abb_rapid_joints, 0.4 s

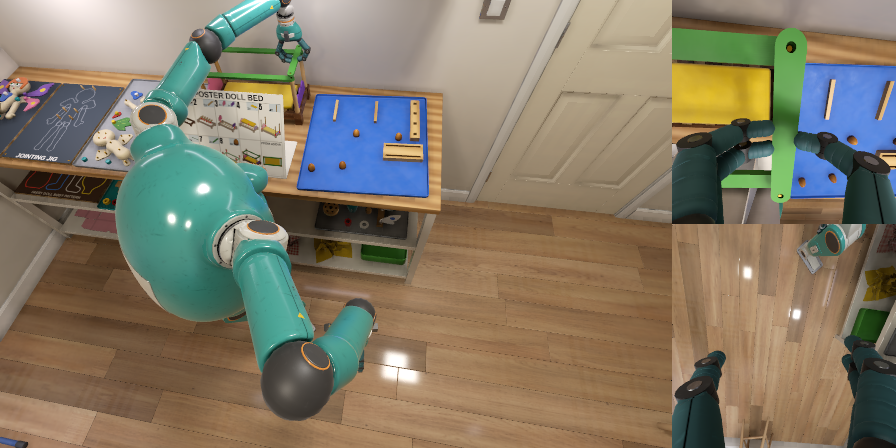R joints 65 134 -113 144 69 -36 -22, 112 -456 64, 1 1 -100, 64 77 1, 126, tips 0 -75 146, 12 74 147, -12 74 147. L joints 91 59 -63 44 -92 96 -44, 610 415 230, 3 -2 -100, 65 -76 4, 18, tips 0 18 129, 12 -17 130, -12 -17 130. Torso joints 472. Base. Camera -30 -603 1024, 30 41 -86, 75 -66 -5
T_ROB_R: MoveAbsJ [64.8,134.2,-112.7,143.8,69.4,-36.2,-22.2], vmax, fine, tool0;
T_ROB_R: g_MoveTo 126.1;
T_ROB_R: Set_thumb [0.0,-74.9,145.6];
T_ROB_R: Set_index [11.5,73.7,146.7];
T_ROB_R: Set_middle [-11.5,73.7,146.7];
T_ROB_L: MoveAbsJ [90.9,58.9,-63.0,44.5,-91.7,95.8,-44.2], vmax, fine, tool0;
T_ROB_L: g_MoveTo 18.1;
T_ROB_L: Set_thumb [0.0,18.3,129.2];
T_ROB_L: Set_index [11.5,-16.8,130.1];
T_ROB_L: Set_middle [-11.5,-16.9,130.3];
Set_torso [471.5];
Set_base [0.0,0.0,0.0];

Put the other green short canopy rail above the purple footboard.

T_ROB_R: Set_index [11.5,73.6,146.8];
T_ROB_R: Set_middle [-11.5,73.6,146.8];
T_ROB_L: MoveAbsJ [89.6,58.9,-63.0,45.1,-91.6,94.6,-43.9], vmax, fine, tool0;
T_ROB_L: g_MoveTo 3.5;
T_ROB_L: Set_thumb [0.0,2.1,118.6];
T_ROB_L: Set_index [11.5,-2.1,122.7];
T_ROB_L: Set_middle [-11.5,-2.2,123.0];
Set_base [0.1,-0.1,0.0];
